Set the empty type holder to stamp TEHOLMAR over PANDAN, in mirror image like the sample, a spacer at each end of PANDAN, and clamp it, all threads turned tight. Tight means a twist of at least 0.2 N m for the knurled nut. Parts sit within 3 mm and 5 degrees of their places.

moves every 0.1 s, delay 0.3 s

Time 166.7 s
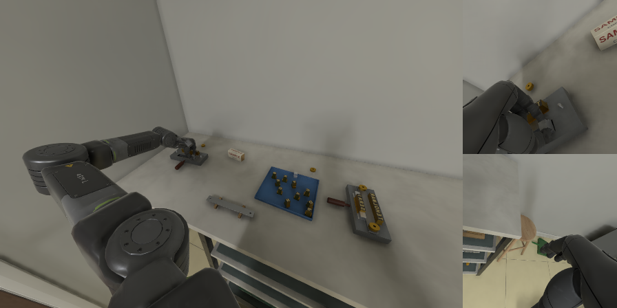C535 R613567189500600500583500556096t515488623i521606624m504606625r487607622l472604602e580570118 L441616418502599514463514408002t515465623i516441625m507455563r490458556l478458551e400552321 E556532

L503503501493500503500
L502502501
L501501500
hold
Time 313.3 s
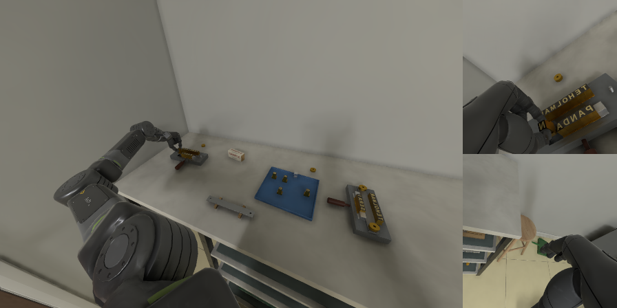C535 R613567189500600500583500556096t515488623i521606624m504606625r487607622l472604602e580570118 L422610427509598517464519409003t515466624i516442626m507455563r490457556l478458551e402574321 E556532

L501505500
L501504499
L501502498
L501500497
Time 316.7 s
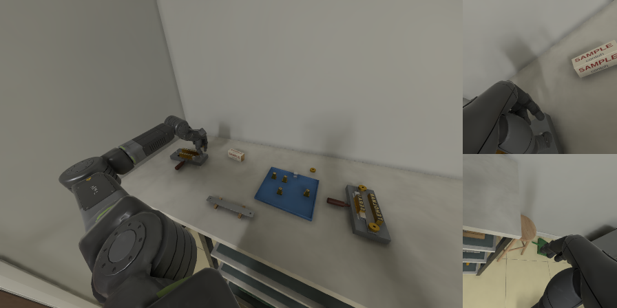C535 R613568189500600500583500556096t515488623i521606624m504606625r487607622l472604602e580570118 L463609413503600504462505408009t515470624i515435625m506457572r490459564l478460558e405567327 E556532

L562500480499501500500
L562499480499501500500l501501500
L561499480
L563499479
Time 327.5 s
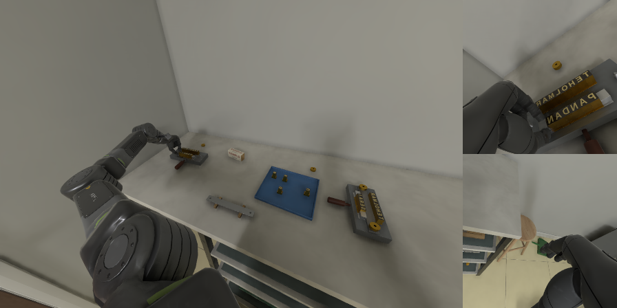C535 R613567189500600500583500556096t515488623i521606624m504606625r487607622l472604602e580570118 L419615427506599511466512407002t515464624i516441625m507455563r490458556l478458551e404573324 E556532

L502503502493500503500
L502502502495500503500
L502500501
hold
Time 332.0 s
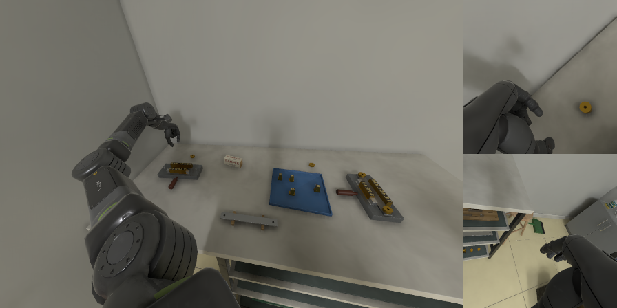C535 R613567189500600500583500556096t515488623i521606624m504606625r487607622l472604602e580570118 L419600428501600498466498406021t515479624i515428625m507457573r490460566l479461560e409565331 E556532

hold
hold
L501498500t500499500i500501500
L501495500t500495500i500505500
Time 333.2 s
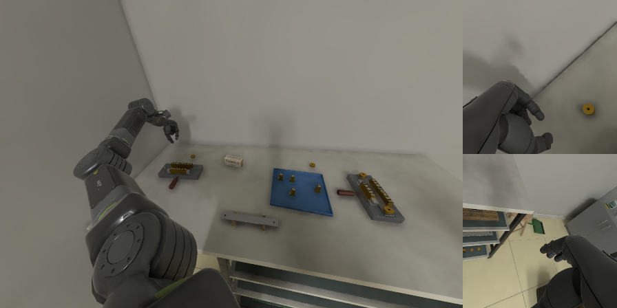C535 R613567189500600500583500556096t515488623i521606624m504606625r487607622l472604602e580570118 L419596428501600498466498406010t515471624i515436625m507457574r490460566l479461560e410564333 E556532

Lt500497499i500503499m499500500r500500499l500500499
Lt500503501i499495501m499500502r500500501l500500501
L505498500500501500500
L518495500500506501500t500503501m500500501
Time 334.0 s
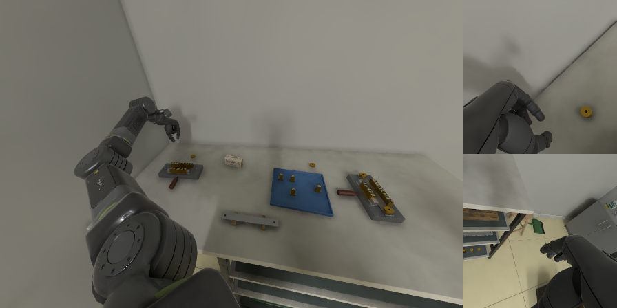C535 R613567189500600500583500556096t515488623i521606624m504606625r487607622l472604602e580570118 L426594428499600498457498410009t515470624i515437625m506457575r490460566l479461559e411564334 E556532

L638486452501563509500
L642492429500571508500
L635499405499577507500
L618506386497581506500
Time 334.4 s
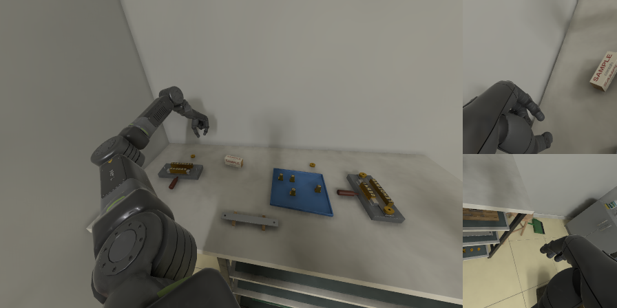C535 R613567189500600500583500556096t515488623i521606624m504606625r487607622l472604602e579570118 L471587418489599505410493456009t515471624i515436625m506457575r490460566l479461560e421559342 E556532

L593510375495581504500
L565512374492578502500
L540512379489573501500e546500514
L518510395487564500500
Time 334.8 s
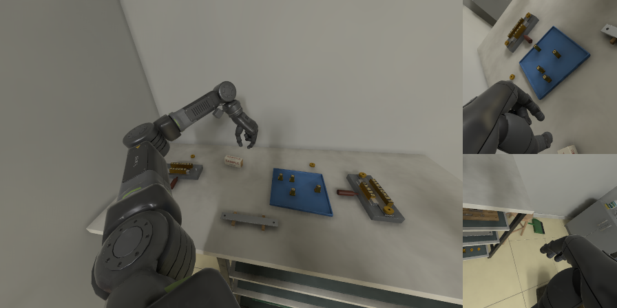C535 R613567189500600500583500556096t515488623i521606624m504606625r487607622l472604602e579570118 L517589377491598515420484557009t515471624i515436625m506457575r490460566l479461560e439556352 E556532

L504507413487554500500
L496504435489541500500
L495502458492527500500
L496500479494514500500
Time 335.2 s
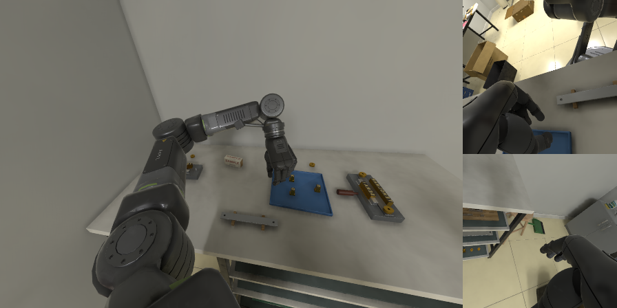C535 R612567189500600500583500556096t515488623i521606624m504606625r487607622l472604602e579570118 L527593335499600505495495600009t515471624i515436625m506457575r490460566l479461560e455557356 E556532

hold
hold
L500500501
hold
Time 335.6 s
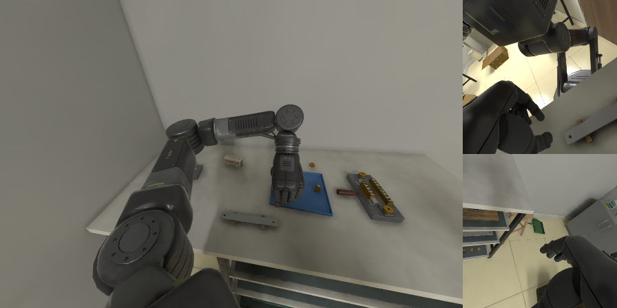C535 R612567189500600500583500556096t515488623i521606624m504606625r487607622l472604602e579570118 L526593323499600497521503598009t515471624i515436625m506457575r490460566l479461560e461558357 E556532

hold
hold
L499500501
L498500501
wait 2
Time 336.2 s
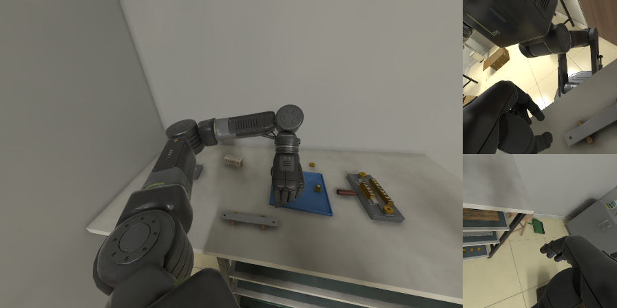C535 R612567189500600500583500556096t515488623i521606624m504606625r487607622l472604602e579570118 L526594323499600497520503598009t515471624i515436625m506457575r490460566l479461560e461558357 E556532

hold
L500504500t500503500i500496500
L500510501t500508500i500492500
L500520501
L500529500e496506500
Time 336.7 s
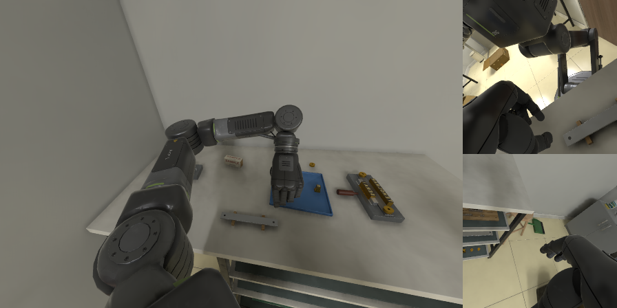C535 R612567189500600500583500556096t515488623i521606624m504606625r487607622l472604602e579570118 L525594323499600497520503598009t515471624i515436625m506457575r490460566l479461560e460558357 E556532

L499535500
L499534500
L500526500501501500500
L500516500
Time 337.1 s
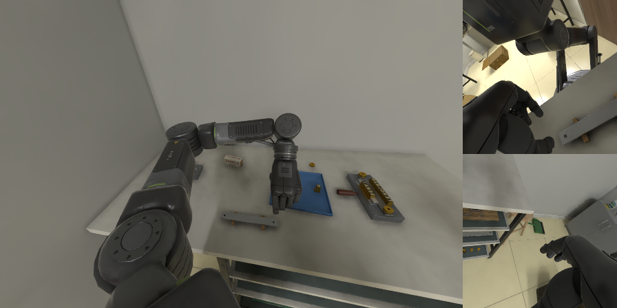C535 R612567189500600500583500556096t515488623i521606624m504606625r487607622l472604602e579570118 L525604323499600497520503598021t515478624i515429625m506457575r490460566l479461560e459560357 E556532

L500507500
hold
hold
hold
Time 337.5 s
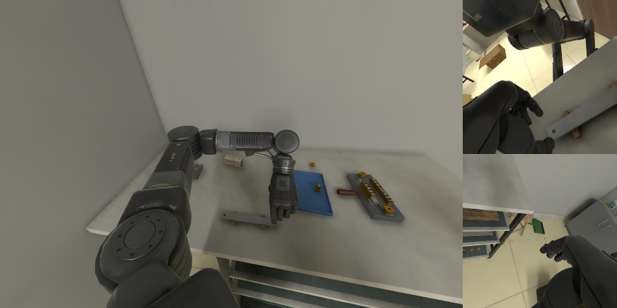C535 R612567189500600500583500556096t515488623i521606624m504606625r487607622l472604602e579569118 L525612323499600498521502598021t515478624i515428625m506457575r490460566l479461560e459563357 E556532

L499504501
L498509501500499499500
L497513501
L497513501499499500500
L498514501
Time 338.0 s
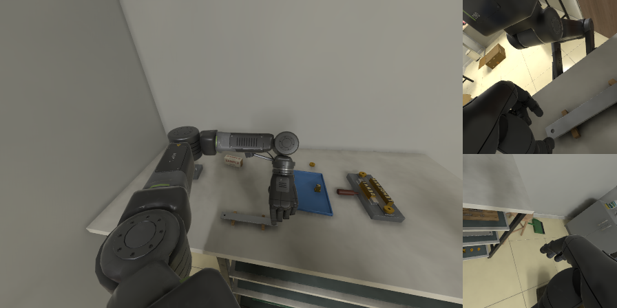C535 R612567189500600500583500556096t515488623i521606624m504606625r487607622l472604602e579569118 L525613323499600498521502598021t515478624i515428625m506457575r490460566l479461560e459564357 E556532

L499514500
L500510500
L500506500
L500503500
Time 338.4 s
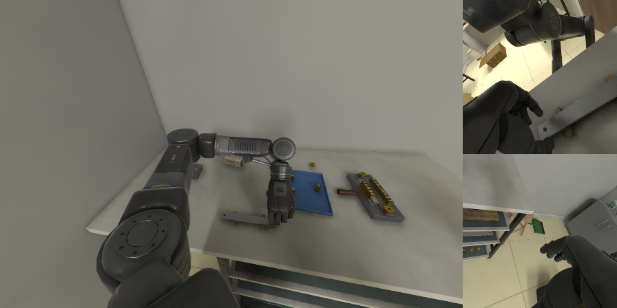C535 R612567189500600500583500556096t515488623i521606624m504606625r487607622l472604602e579569118 L524619324499600497520503598021t515478624i515428625m506457575r490460566l479461560e458566356 E556532

hold
hold
hold
Lt500495500i500503500
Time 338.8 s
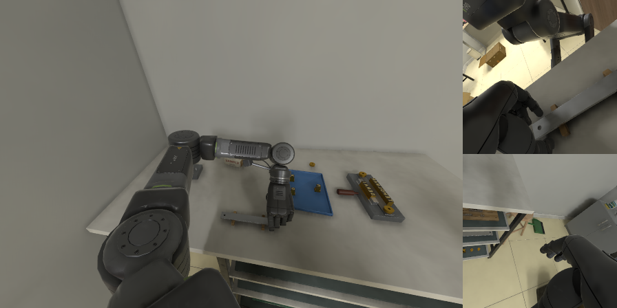C535 R612567189500600500583500556096t515488623i521606624m504606625r487607622l472604602e579569118 L524622323499600497520503598021t515478624i515428625m506457575r490460566l479461560e458566356 E556532

hold
Lt500495500i500503500
Lt500496500i500503500
Lt500496500i500503500
Lt500496500i500503500
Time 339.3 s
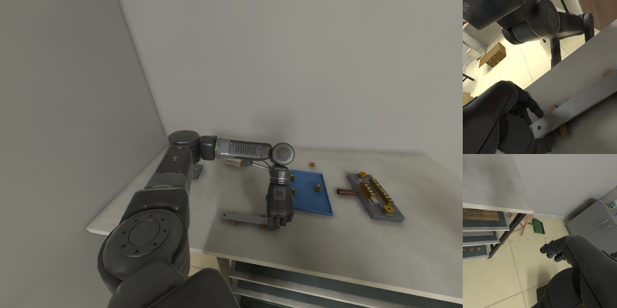C535 R612567189500600500583500556096t515488623i521606624m504606625r487607622l472604602e579569118 L524622323499600497520503598015t515474624i515431625m506457574r490460566l479461560e458566356 E556532

Lt500496500i500504500
Lt500501500i499501500
Lt500496499i500504499m500500499
Lt501490497i501509497m500500497r500500497l500500497
Lt501485495i502513496l501500497
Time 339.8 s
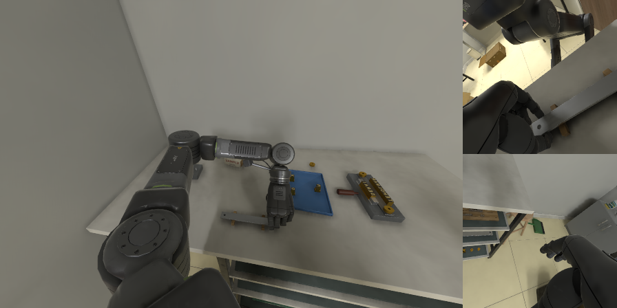C535 R612567189500600500583500556096t515488623i521606624m504606625r487607622l472604602e579569118 L524621323499600497520503598011t515471625i515433625m506457574r490460566l479461560e458566356 E556532

Lt501486496m500500497r500500497
L500498501500500499500m500500497r500500497l501499498
L499496501500500497500m500500497l500500498
L498492501499500494500m500500497r500500497l500500498
L496487500498500490500m500500497r500500497l500500498
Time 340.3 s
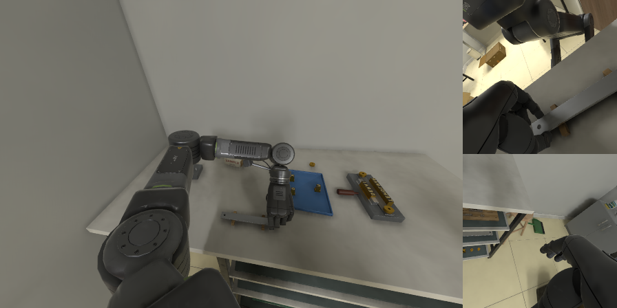C535 R612567189500600500583500556096t515488623i521606624m504606625r487607622l472604602e579569118 L524622323499600497520503598009t515469624i515435625m506457571r490460563l479461557e458566356 E556532

L495482501497500486500
L493479501497500484500m500500497r500499497l500499498
L490475502497500483500
L487470503497500484500
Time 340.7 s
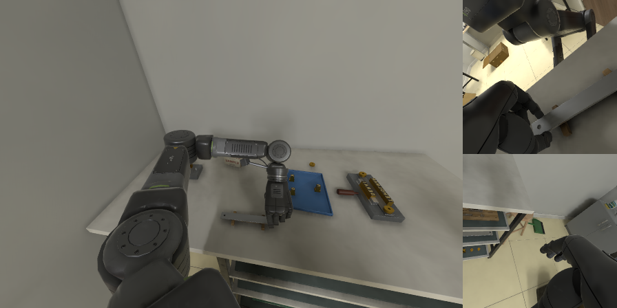C535 R612567189500600500583500556096t515488623i521606624m504606625r487607622l472604602e579569118 L524618323509599495520503598009t515469624i515435625m506457567r490460559l479460554e451565355 E556532

L483466504497500488500m500499498r499499499l500499499
L480463504498500493500
L475463505499500497500
L471463506499500498500m500499499r500498499
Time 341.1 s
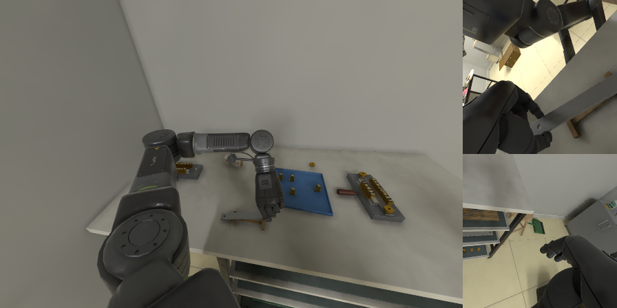C535 R612566189500600500583500556096t515488623i521606624m504606625r487607622l472604602e579569118 L520608324531595492520502598009t515469624i515435625m506457565r490459557l479459552e437561351 E556532

L466466507
L463470507499500498500
L463476508
L464481508500500499500
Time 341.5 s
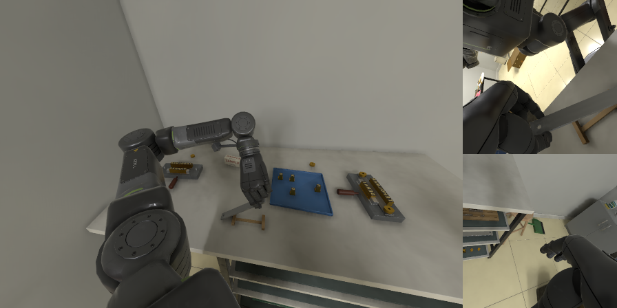C535 R612567189500600500583500556096t515488623i521606624m504606625r487607622l472604602e579569118 L510593326536593490520502598010t515469624i515435625m506455563r490457556l478458552e426558346 E556532

L468485507500501499500
L471489506
L480485505
L490474503500500500500
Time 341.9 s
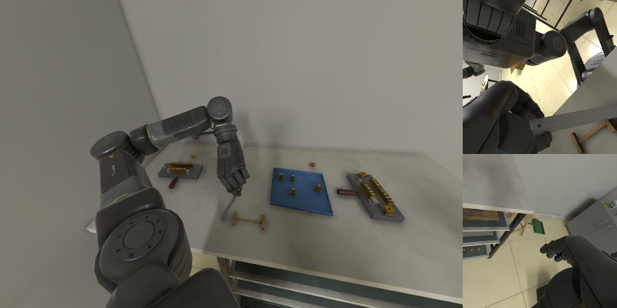C535 R612566189500600500583500556096t515488623i521606624m504606625r487607622l472604602e579570118 L496584329539592490521502598010t515469624i515435625m506455563r490457556l478458551e415557337 E556532

L498464501
L502461500
L501468501499498500500
L500483503499495500500
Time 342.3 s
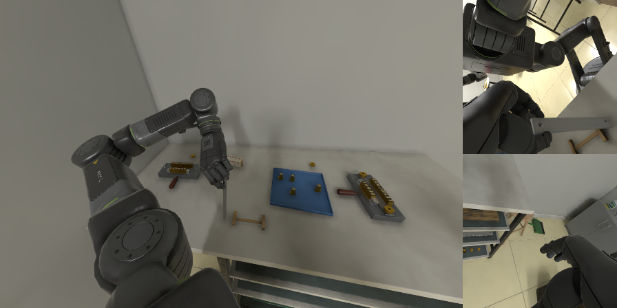C535 R612566189500600500583500556096t515488623i521606624m504606625r487607622l472604602e579569118 L489576331540591490521502598010t515469624i515435625m506455563r490457556l478458551e413557336 E556532

L497494508500488500500e493504495
L493499513500479501500
L489499519500470501500
L487500523500463501500
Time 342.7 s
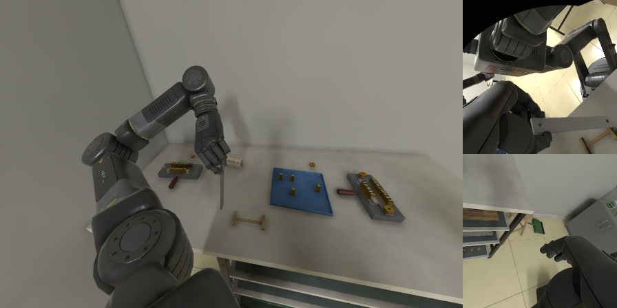C535 R612566189500600500583500556096t515488623i521606624m504606625r487607622l472604602e579569118 L488566331540591491517503599010t515469624i515435625m506455563r490457556l478458551e414557337 E556532

L487500525500459500500
L487499526500457500500
L487499526500457500500
L488499527500457501500
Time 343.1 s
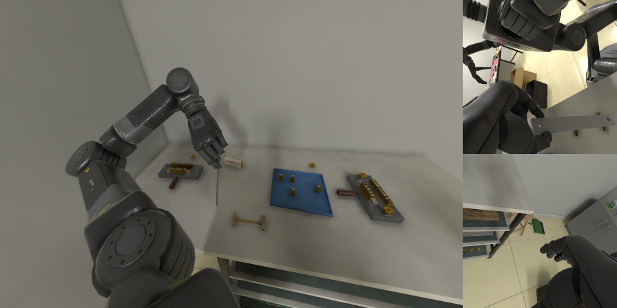C535 R613567189500600500583500556096t515488623i521606624m504606625r487607622l472604602e579570118 L484567340540592508475503597010t515469624i515435625m506455563r490457556l478458551e404559327 E556532

L488499527500456501500
L488498527500457500500
L488499527500457500500
L489499528500457500500
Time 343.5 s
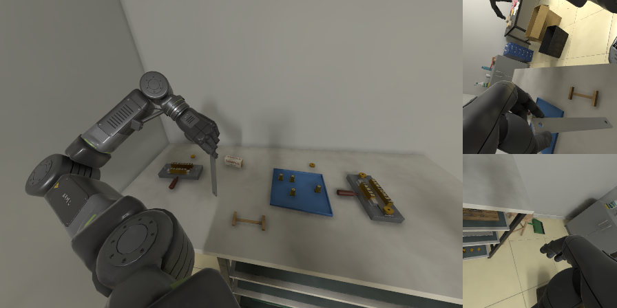C535 R613567189500600500583500556096t515488623i521606624m504606625r487607622l472604602e580570118 L479567351528592528425503566010t515469624i515435625m506455563r490457556l478458551e396558315 E556532

L489499528500457500500e494482481
L489499529500457500500e497479486
L489499529499457500500e500475491
L489499530499456500500e504470497
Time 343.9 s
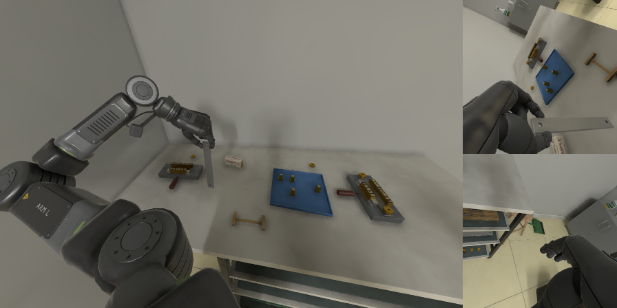C535 R613567189500600500583500556096t515488623i521606624m504606625r487607622l472604602e580570118 L473567363507592538401503512010t515469624i515435625m506455563r490457556l478458551e392553305 E556532

L488499530500456500500e508468503
L489499530500457501500e511469511
L489499530500457501500e515472519
L488500532500457500500
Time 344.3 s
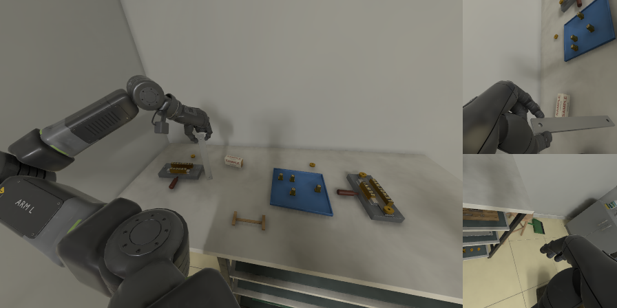C535 R613567189500600500583500556096t515488623i521606624m504606625r487607622l472604602e580569118 L467567374485593535411503455010t515469624i515435625m506455563r490457556l478458551e393541304 E556532

L488500530500459500500
L489500527500463500500
L492499520500472500500
L495499513500481500500
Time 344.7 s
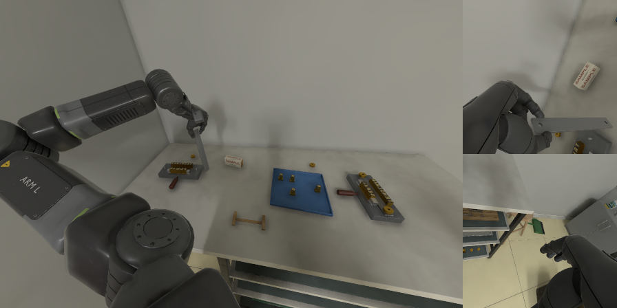C535 R613567189500600500583500556096t515488623i521606624m504606625r487607622l472604602e579570118 L460567387468593518456502410010t515469624i515435625m506455563r490457556l478458551e401532313 E556532

L498499506500490501500
hold
hold
hold
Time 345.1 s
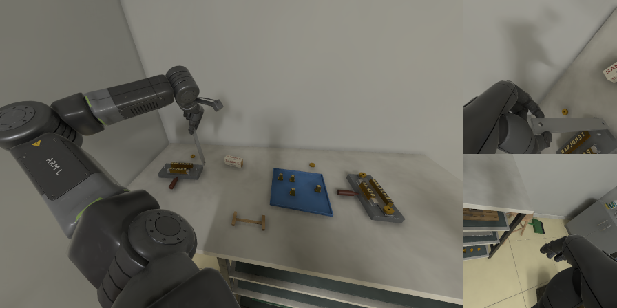C535 R613567189500600500583500556096t515488623i521606624m504606625r487607622l472604602e579570118 L458567392464593508483502402010t515469624i515435625m506455563r490457556l478458551e406530320 E556532

hold
hold
L502499500
L503499500
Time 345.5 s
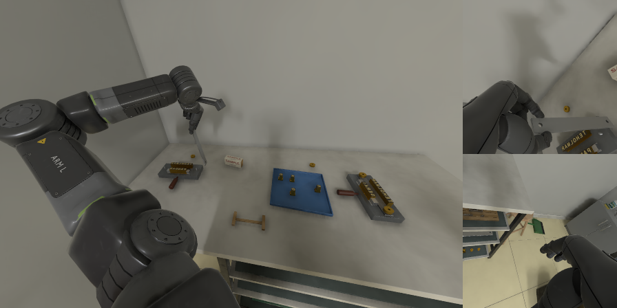C535 R613567189500600500583500556096t515488623i521606624m504606625r487607622l472604602e579570118 L458567392463593508484502401010t515469624i515435625m506455563r490457556l478458551e406530320 E556532

hold
hold
hold
L500502500
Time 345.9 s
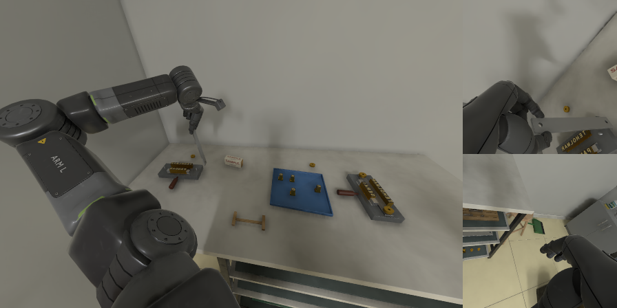C535 R613567189500600500583500556096t515488623i521606624m504606625r487607622l472604602e579570118 L458567392463593508484502401010t515469624i515435625m506455563r490457556l478458551e406530321 E556532

L500507499500501500500
L500512500
L501514500
L501514500
